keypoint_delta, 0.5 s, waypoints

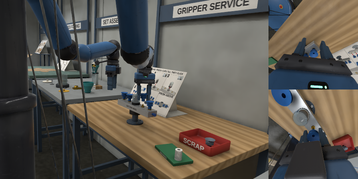R 58 237 1085, 0 100 0, 98 0 18, 38. L -115 217 1230, 0 100 0, 24 0 97, 49. Base. Camera 387, 1 18 98, 100 -5 0

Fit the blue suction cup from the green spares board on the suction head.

R500508499512500503488499499 L499500500501501501502501501 B500500500
